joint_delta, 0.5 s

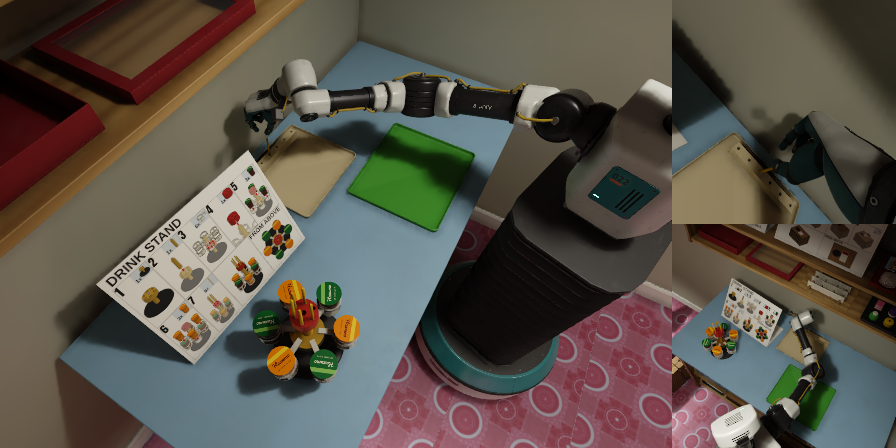R joints 26 70 68 36 -70 39, 412 -781 977, 1 -10 -99, 51 -85 9, 6, tips 15 31 124, 15 62 125, 6 43 74, -9 40 66, -21 39 60. Torso joints 291. Base. Camera 819 -67 1745, -37 -38 -84, -72 69 0

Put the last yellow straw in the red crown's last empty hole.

R495464411456568543499t500500500i500500500m500500500r500500500l500500499 B500500500
